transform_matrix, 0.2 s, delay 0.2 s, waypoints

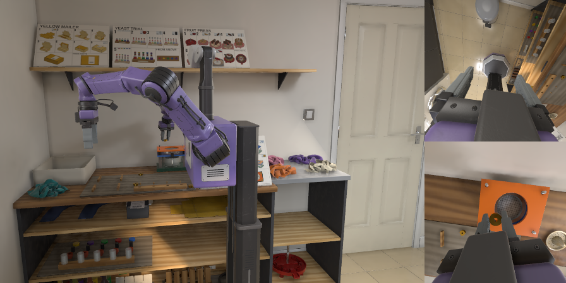R 195 -810 1064, 9 -32 -94, -95 -30 0, 28. L 499 98 1207, 0 0 -100, 0 -100 0, 94. Base. Camera 273 1319 1417, -18 -97 -17, -98 18 0
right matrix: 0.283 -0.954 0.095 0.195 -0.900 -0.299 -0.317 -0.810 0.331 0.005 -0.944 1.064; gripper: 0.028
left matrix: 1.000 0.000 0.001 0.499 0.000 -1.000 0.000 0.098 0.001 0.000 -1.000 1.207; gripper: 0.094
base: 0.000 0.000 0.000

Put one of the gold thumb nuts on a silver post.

right matrix: 0.200 -0.977 0.076 0.221 -0.919 -0.214 -0.330 -0.866 0.339 -0.004 -0.941 1.075; gripper: 0.000
left matrix: 1.000 0.000 0.001 0.499 0.000 -1.000 0.000 0.098 0.001 0.000 -1.000 1.208
base: 0.000 0.000 -0.001
